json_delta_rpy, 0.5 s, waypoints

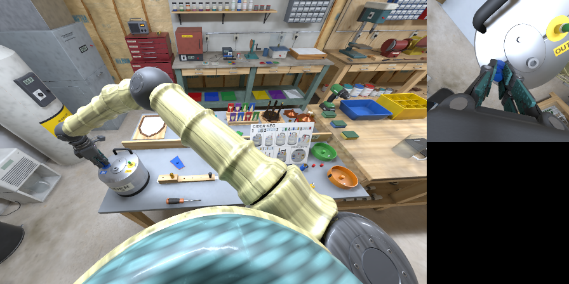R 730 386 229, 1 0 -100, -93 -36 -1, 15. Base. Head -20 48. Camera 125 -27 868, 63 -23 -74, -34 -94 0

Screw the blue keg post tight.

{"arm": {"position": {"x": -0.6, "y": -0.7, "z": 0.5}, "rotation": {"roll": 0.2, "pitch": 0.0, "yaw": 13.0}, "grip": 0.23}, "head": {"pan": 0.1, "tilt": -0.1}}
